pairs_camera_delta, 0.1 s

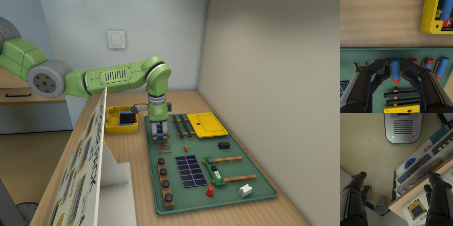R -458 165 224, -5 87 49, 54 -39 75, 126, tips 18 -74 147, 18 74 147, -18 74 147, -18 -74 147. L -43 80 702, 0 81 59, -17 -58 80, 15, tips 19 13 148, 18 -18 146, -18 -22 146, -18 22 146. Base. Camera 1237, 5 -87 -49

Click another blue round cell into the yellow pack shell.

R: position x=+1 y=+0 z=+0 | L: position x=+1 y=+0 z=-1 rotation rx=-1.4 ry=-4.0 rz=+7.0 grip=-15 thumb thumb_x=+0 thumb_y=-5 thumb_z=-2 index index_x=+0 index_y=-1 index_z=+0 middle middle_x=+0 middle_y=+4 middle_z=+0 ring ring_x=+0 ring_y=-3 ring_z=+0 | base forward=+0 left=+0 turn_left=+0.0
